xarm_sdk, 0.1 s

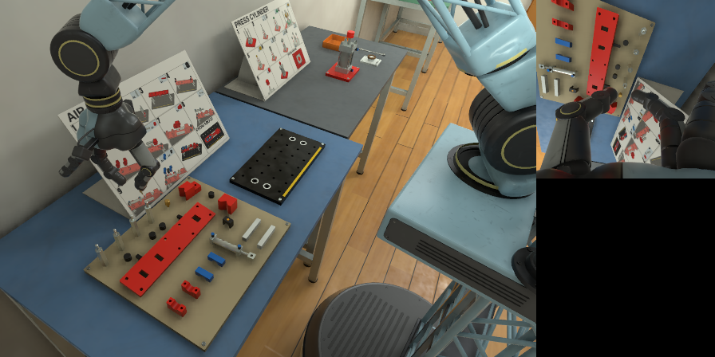R 644 430 1037, -1 0 -100, 92 39 -1, 23, tips 0 -26 176, 30 124 157, 0 20 177, -30 124 157. Camera 109 683 1547, 42 -60 -68, -79 -61 5
arm.set_servo_cartesian([643.8, 429.6, 1037.2, -179.3, -0.3, 112.9])
arm.set_gripper_position(127)
arm.move_thumb(0.0, -26.1, 175.6)
arm.move_index(30.3, 124.3, 157.4)
arm.move_middle(0.0, 20.0, 177.3)
arm.move_ring(-30.3, 124.3, 157.4)

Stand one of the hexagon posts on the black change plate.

arm.set_servo_cartesian([643.9, 459.9, 1025.9, -180.0, -0.4, 107.9])
arm.set_gripper_position(128)
arm.move_thumb(0.0, -24.2, 176.1)
arm.move_index(30.3, 125.2, 156.8)
arm.move_middle(0.0, 21.8, 178.6)
arm.move_ring(-30.3, 125.2, 156.8)
